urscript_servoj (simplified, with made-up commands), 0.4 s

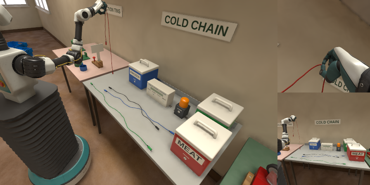R joints 76 -5 83 -33 -53 12, 681 -277 636, 86 -36 -37, 34 -14 93, 0, tips 19 37 107, 20 50 108, 6 44 65, -10 42 58, -22 41 53. Torso joints 331. Base. Camera -439 -959 771, 76 25 -60, 35 -94 4
servoj([1.3283, -0.0816, 1.4465, -0.5685, -0.9327, 0.2053])
rq_move(255)
set_thumb([0.019, 0.037, 0.107])
set_index([0.020, 0.050, 0.108])
set_middle([0.006, 0.044, 0.065])
set_ring([-0.010, 0.042, 0.058])
set_little([-0.022, 0.041, 0.053])
set_torso([0.331])
set_base([0.000, 0.000, 0.0000])

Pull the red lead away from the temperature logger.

servoj([1.3273, -0.0811, 1.4450, -0.5679, -0.9317, 0.2057])
set_thumb([0.019, 0.042, 0.104])
set_index([0.020, 0.046, 0.105])
set_ring([-0.011, 0.042, 0.057])
set_little([-0.021, 0.041, 0.053])
